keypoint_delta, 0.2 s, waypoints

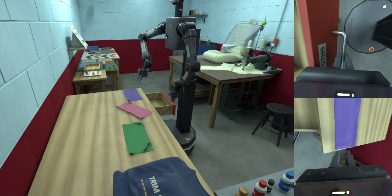R -98 568 1656, -53 82 -22, -76 -57 -31, 22. L 254 760 1515, -30 95 -9, 91 31 27, 12. Base. Camera 1463, 0 42 91, 100 0 0

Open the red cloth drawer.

R500500500 L509502503495498498516506505 B500500500
